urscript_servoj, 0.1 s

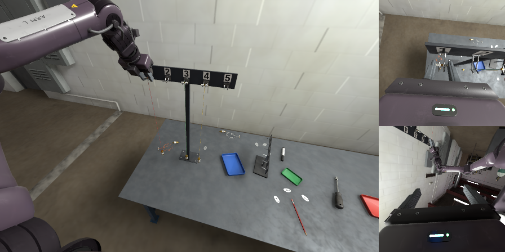R joints 57 59 40 142 -74 40 -64, 253 -145 862, 44 90 -7, -86 40 -30, 110. L joints 131 48 -120 76 -69 11 118, 665 359 627, 54 0 -84, 0 -100 0, 29. Torso joints 892. Base. Head 15 42. Camera 136 22 890, 71 20 -67, 26 -96 0
servoj([0.9931, 1.0382, 0.6928, 2.4761, -1.2891, 0.6985, -1.1220]) # right
rq_move(0) # right
servoj([2.2947, 0.8386, -2.0881, 1.3220, -1.1979, 0.1904, 2.0661]) # left
rq_move(188) # left
set_torso([0.892])
set_base([0.000, 0.000, 0.0000])
set_head([0.2673, 0.7375])

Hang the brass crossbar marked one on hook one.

servoj([0.9922, 1.0377, 0.6920, 2.4758, -1.2891, 0.6977, -1.1231]) # right
servoj([2.2900, 0.8414, -2.0872, 1.3271, -1.1950, 0.1863, 2.0685]) # left
rq_move(148) # left
